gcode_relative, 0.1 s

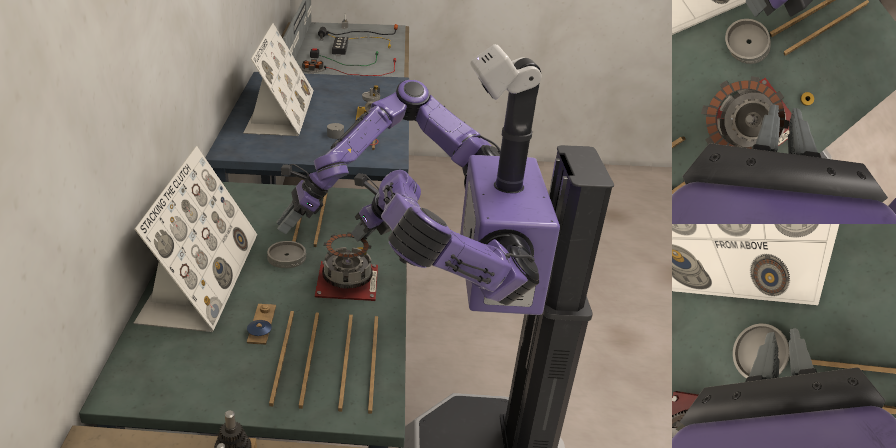R 601 -131 71, 60 14 -79, 24 -97 0, 19. L 387 -27 125, 41 -41 -81, -71 -71 -1, 18. Base. Camera 332 1481 1065, 7 -85 -52, -100 -8 1

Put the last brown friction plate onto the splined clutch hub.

T2 G91 G1 X0.1 Y0.1 Z-6.1 A-0.8 B0.6 C0.5 S8.7
